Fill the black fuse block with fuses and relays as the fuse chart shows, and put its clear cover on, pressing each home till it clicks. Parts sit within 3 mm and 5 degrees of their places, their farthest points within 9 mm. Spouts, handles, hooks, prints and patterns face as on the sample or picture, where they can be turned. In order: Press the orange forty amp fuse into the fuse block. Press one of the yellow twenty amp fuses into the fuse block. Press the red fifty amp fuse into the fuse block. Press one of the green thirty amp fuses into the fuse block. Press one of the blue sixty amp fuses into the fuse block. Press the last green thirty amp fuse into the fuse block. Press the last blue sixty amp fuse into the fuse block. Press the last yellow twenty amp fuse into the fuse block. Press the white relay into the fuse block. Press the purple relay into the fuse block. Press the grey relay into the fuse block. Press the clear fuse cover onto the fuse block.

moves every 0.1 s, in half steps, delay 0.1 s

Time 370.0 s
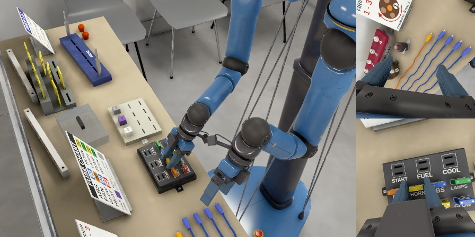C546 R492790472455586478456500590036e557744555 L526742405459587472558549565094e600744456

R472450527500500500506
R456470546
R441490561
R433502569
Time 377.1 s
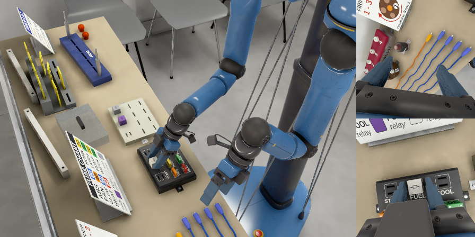C546 R479792472454586477456500590042e554744550 L526742405459587472558549565094e600744456

R500498500
R497476499
R496448502
R486442519
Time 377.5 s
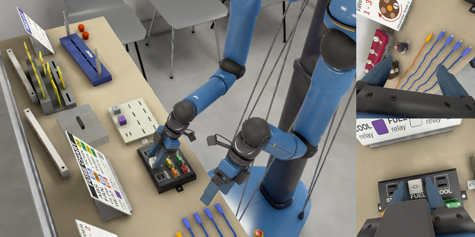C546 R479788472454586477456500590042e553744550 L526742405459587472558549565094e600744456

R475452543
R460474566
R448496582
R443506593
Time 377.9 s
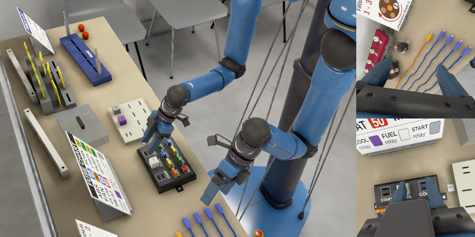C546 R472780483454586477456501590042e554744552 L526742404459586472558549565094e600744456

R443506593
R445506592
R444506590
R442506591
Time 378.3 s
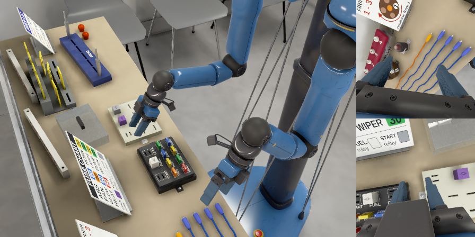C546 R459781504454586477456501590042e556744555 L526742405459587472558549565094e600744456

R442508591
R449520586
R453532576
R471544549
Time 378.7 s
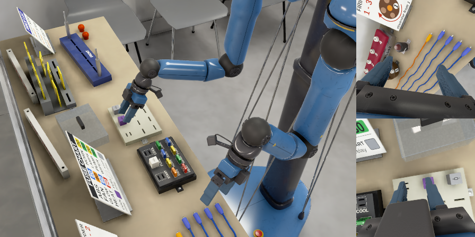C546 R447785523454586477456501590042e552744555 L526742405459587472558549565094e600744456

R489554520
R499546503
R502528499
R502514499
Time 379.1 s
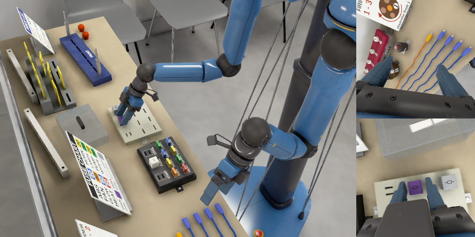C546 R445795528454586477456501590042e550744555 L526742405459587472558549565094e600744456

hold
hold
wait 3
R499498498
hold
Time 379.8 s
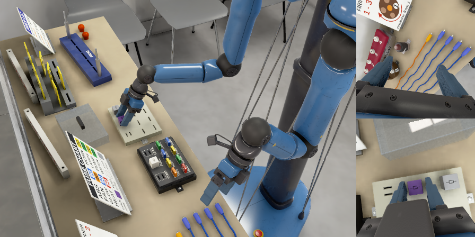C546 R445796528454586477456500590042e550744555 L526742405459587472558549565094e600744456

hold
R500500500502500499478
hold
R500500500500500500500
